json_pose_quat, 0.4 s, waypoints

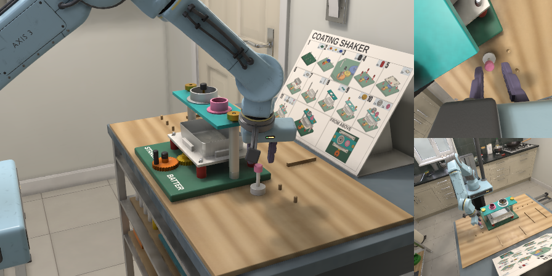R 638 -109 957, 10 28 -96, 94 -34 0, 30. Camera 201 -891 1367, 36 85 -38, 92 -40 -2
{"arm": {"position": [0.638, -0.109, 0.957], "rotation": [0.087, -0.809, -0.569, -0.121], "gripper": 0.030}}

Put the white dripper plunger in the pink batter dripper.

{"arm": {"position": [0.640, -0.109, 0.937], "rotation": [0.087, -0.808, -0.569, -0.122]}}
